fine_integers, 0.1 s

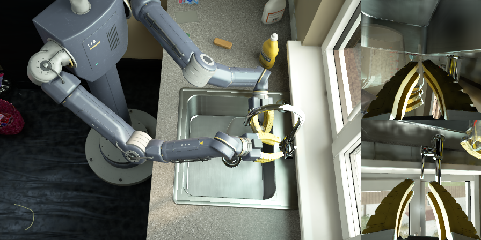R 847 109 1096, 60 66 -45, -70 71 10, 33. L 754 187 957, 60 -71 -37, 69 69 -22, 6. Camera 915 -531 2457, -28 34 -90, 78 63 -1
84688,10934,109572,-7331,19565,5868,3331,75424,18706,95693,6325,19230,-7225,614

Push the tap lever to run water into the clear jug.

86803,13392,108772,-6376,19280,5964,3248,75432,18679,95773,6303,19236,-7271,26
